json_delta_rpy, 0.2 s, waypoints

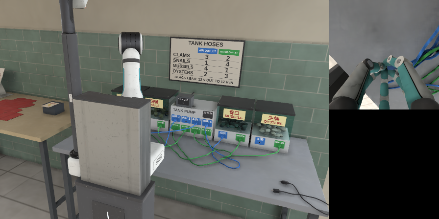R 380 175 58, 0 0 -100, 22 -98 0, 3, tips 0 -7 143, 14 -9 146, 6 15 146, -3 5 143, -11 -3 144. Base. Camera -838 -469 751, 88 32 -34, 35 -94 2

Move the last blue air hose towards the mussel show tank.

{"arm": {"position": {"x": 0.2, "y": -27.3, "z": 31.1}, "rotation": {"roll": -0.1, "pitch": 0.1, "yaw": 17.1}, "grip": 0.00, "thumb": {"thumb_x": 0.0, "thumb_y": 5.0, "thumb_z": -3.5}, "index": {"index_x": -15.0, "index_y": 15.5, "index_z": -11.5}, "middle": {"middle_x": -5.0, "middle_y": -20.0, "middle_z": -11.5}, "ring": {"ring_x": 6.5, "ring_y": -9.5, "ring_z": -7.5}, "little": {"little_x": 14.0, "little_y": 4.5, "little_z": -9.5}}, "base": {"forward": 0.1, "left": 0.0, "turn_left": 0.0}}
